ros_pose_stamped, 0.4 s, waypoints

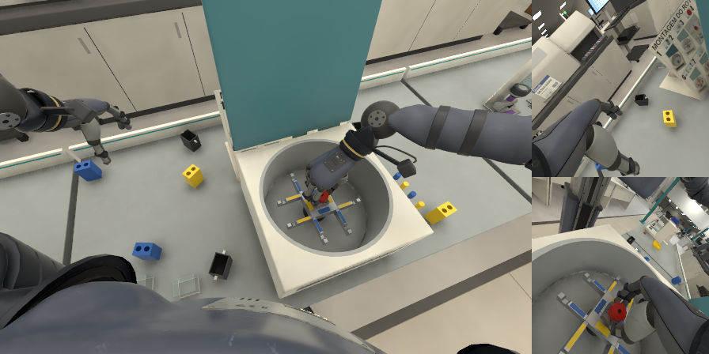R 403 -69 160, -1 0 -100, -66 75 1, 29, tips 15 23 124, 24 67 125, 6 66 126, -10 40 66, -21 39 60. L 379 421 278, 0 1 -100, -99 -15 0, 86, tips 15 4 125, 24 -97 125, 6 -97 126, -10 -40 66, -22 -39 60. Base. Camera 117 15 672, 52 11 -85, 21 -98 0
right_pose: {position: {x: 0.4029, y: -0.0688, z: 0.1601}, orientation: {x: 0.351, y: -0.936, z: -0.001, w: 0.004}}
right_gripper: {position: 0.0289}
right_thumb: {thumb_x: 0.0147, thumb_y: 0.0228, thumb_z: 0.1244}
right_index: {index_x: 0.0238, index_y: 0.0669, index_z: 0.1252}
right_middle: {middle_x: 0.0064, middle_y: 0.0665, middle_z: 0.1259}
right_ring: {ring_x: -0.0097, ring_y: 0.0401, ring_z: 0.0663}
right_little: {little_x: -0.0213, little_y: 0.0393, little_z: 0.0596}
left_pose: {position: {x: 0.3793, y: 0.4210, z: 0.2785}, orientation: {x: -0.757, y: 0.653, z: 0.003, w: 0.002}}
left_gripper: {position: 0.0861}
left_thumb: {thumb_x: 0.0155, thumb_y: 0.0041, thumb_z: 0.1248}
left_index: {index_x: 0.0237, index_y: -0.0967, index_z: 0.1250}
left_middle: {middle_x: 0.0064, middle_y: -0.0972, middle_z: 0.1257}
left_ring: {ring_x: -0.0100, ring_y: -0.0401, ring_z: 0.0659}
left_little: {little_x: -0.0216, little_y: -0.0395, little_z: 0.0595}
base: {forward: 0.0000, left: 0.0000, turn_left: 0.000}

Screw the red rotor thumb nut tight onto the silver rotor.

right_pose: {position: {x: 0.4035, y: -0.0701, z: 0.1592}, orientation: {x: 0.144, y: -0.990, z: -0.001, w: 0.003}}
right_gripper: {position: 0.0108}
right_thumb: {thumb_x: 0.0168, thumb_y: 0.0410, thumb_z: 0.1204}
right_index: {index_x: 0.0229, index_y: 0.0606, index_z: 0.1238}
right_middle: {middle_x: 0.0059, middle_y: 0.0586, middle_z: 0.1227}
right_ring: {ring_x: -0.0097, ring_y: 0.0400, ring_z: 0.0633}
right_little: {little_x: -0.0213, little_y: 0.0393, little_z: 0.0566}
left_pose: {position: {x: 0.3794, y: 0.4208, z: 0.2778}, orientation: {x: -0.757, y: 0.653, z: 0.003, w: 0.002}}
left_gripper: {position: 0.0859}
left_thumb: {thumb_x: 0.0155, thumb_y: 0.0046, thumb_z: 0.1247}
left_middle: {middle_x: 0.0064, middle_y: -0.0975, middle_z: 0.1256}
left_little: {little_x: -0.0216, little_y: -0.0396, little_z: 0.0593}
base: {forward: -0.0001, left: 0.0000, turn_left: 0.000}
